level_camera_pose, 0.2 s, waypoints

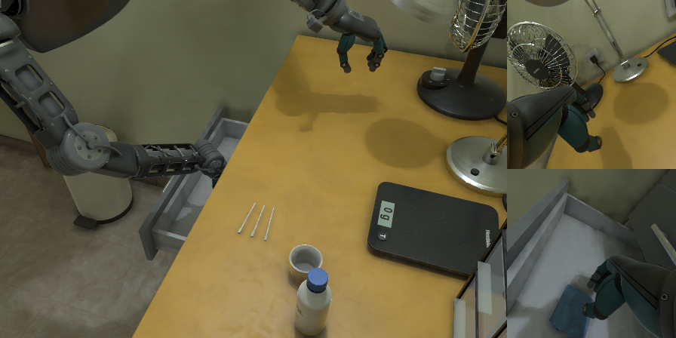R -93 1025 913, -11 98 -14, 62 18 76, 31, tips 15 24 124, 21 70 126, 4 70 126, -12 70 121. L 233 538 852, 14 99 7, -99 14 -2, 37, tips 15 -20 124, 21 -73 126, 4 -73 126, -12 -73 122. Base. Camera 1561, 0 71 70, 100 0 0
R477756478489598486562518576031t500500500i500500500m500500500r500500500 L558635463514599507401514498037t500500500i500500500m500500500r500500500 B500500500

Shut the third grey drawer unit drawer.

R475755478493599491563511577031i500499500m500499500
